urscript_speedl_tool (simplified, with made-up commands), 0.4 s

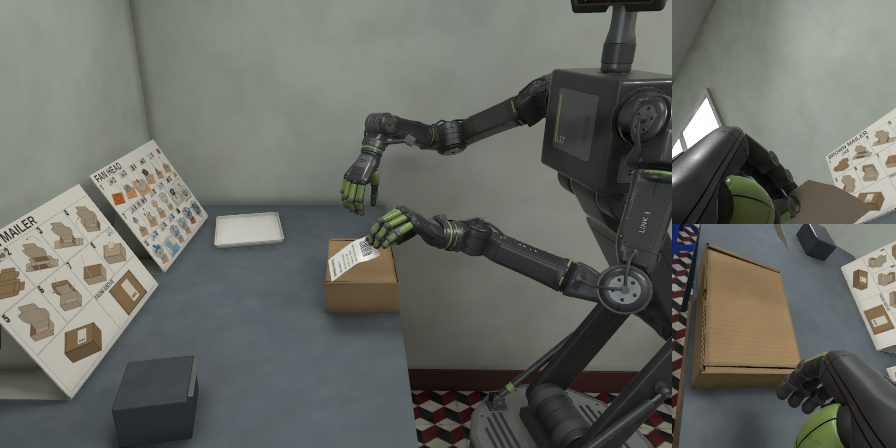R 74 465 1327, 5 100 5, -59 7 -81, 50, tips 15 15 124, 21 79 125, 4 80 125, -12 80 122, -27 82 109. L 71 421 985, -88 42 -23, 39 91 13, 0, tips 16 -42 124, 21 -53 125, 4 -53 125, -12 -51 121, -27 -51 109. Base. Camera 605, -1 36 93, 100 2 0

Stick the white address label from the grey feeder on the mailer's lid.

right: speedl(in_tool([-0.001, 0.000, 0.000, 0.00, 0.00, 0.00]), a=5)
right: rq_move(122)
right: set_thumb([0.000, 0.000, 0.000])
right: set_index([0.000, 0.000, 0.000])
right: set_middle([0.000, 0.000, 0.000])
right: set_ring([0.000, 0.000, 0.000])
right: set_little([0.000, 0.000, 0.000])
left: speedl(in_tool([0.229, 0.035, -0.062, -0.01, 0.22, 0.08]), a=5)
left: rq_move(255)
left: set_thumb([0.000, 0.000, 0.000])
left: set_index([0.000, 0.000, 0.000])
left: set_middle([0.000, 0.000, 0.000])
left: set_ring([0.000, 0.000, 0.000])
left: set_little([0.000, 0.000, 0.000])
set_base([0.000, 0.000, 0.000])
